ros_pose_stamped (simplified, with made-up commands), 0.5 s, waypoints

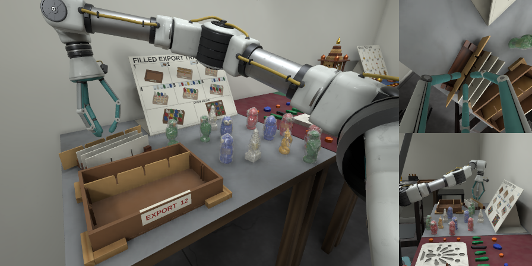R 747 -55 79, -15 1 -99, -99 8 15, 27, tips 0 -19 199, 18 10 199, -18 10 199. Base. Camera 197 229 320, 53 -74 -41, -81 -58 -1
pose: {position: {x: 0.7467, y: -0.0547, z: 0.0793}, orientation: {x: 0.678, y: -0.731, z: -0.054, w: 0.053}}
gripper: {position: 0.0273}
thumb: {thumb_x: 0.0000, thumb_y: -0.0194, thumb_z: 0.1993}
index: {index_x: 0.0178, index_y: 0.0101, index_z: 0.1990}
middle: {middle_x: -0.0176, middle_y: 0.0101, middle_z: 0.1994}
base: {forward: 0.0000, left: 0.0000, turn_left: 0.000}

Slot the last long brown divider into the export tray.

pose: {position: {x: 0.7460, y: -0.0586, z: 0.0523}, orientation: {x: 0.678, y: -0.732, z: -0.053, w: 0.052}}
gripper: {position: 0.0276}
thumb: {thumb_x: 0.0000, thumb_y: -0.0193, thumb_z: 0.1988}
index: {index_x: 0.0177, index_y: 0.0101, index_z: 0.1990}
middle: {middle_x: -0.0175, middle_y: 0.0102, middle_z: 0.1994}
base: {forward: 0.0000, left: 0.0001, turn_left: 0.000}
